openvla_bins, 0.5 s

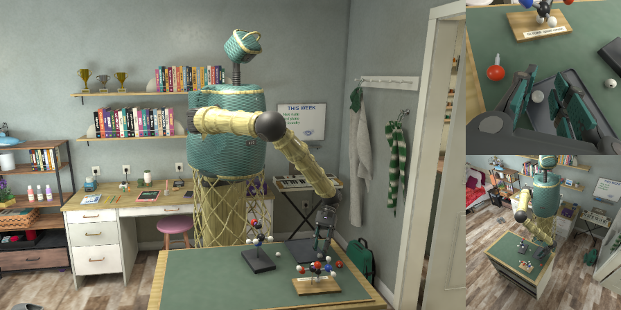R 363 381 1333, -33 84 -42, -87 -11 48, 30. Camera 769, -1 -97 -25

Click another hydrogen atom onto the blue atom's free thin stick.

125 138 132 128 128 128 67
